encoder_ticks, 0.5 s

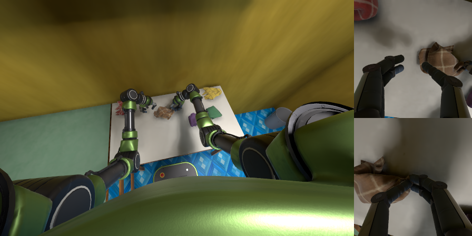R joints 0 21 67 54 -89 89, 593 -95 25, 0 24 -97, 0 -97 -24, 0, tips 0 -12 143, 12 2 145, -12 1 145. L joints -6 14 95 37 -89 107, 582 105 102, 13 2 -99, 14 -99 0, 36, tips 0 27 146, 12 -26 146, -12 -26 147. Torso joints 647. Base. Head -11 63. Camera 97 -12 853, 44 -9 -89, -19 -98 0
2044,2286,2816,2663,1039,3057,0,0,-12,143,12,2,145,-12,1,145,1977,2203,3124,2464,1033,3270,36,0,27,146,12,-26,146,-12,-26,147,647,0,0,2048,1923,2764

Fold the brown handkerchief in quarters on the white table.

2034,2287,2840,2624,1027,3083,37,0,-28,146,12,27,147,-12,26,147,1977,2202,3125,2465,1033,3270,37,0,27,146,12,-27,147,-12,-27,146,647,0,0,2048,1922,2764
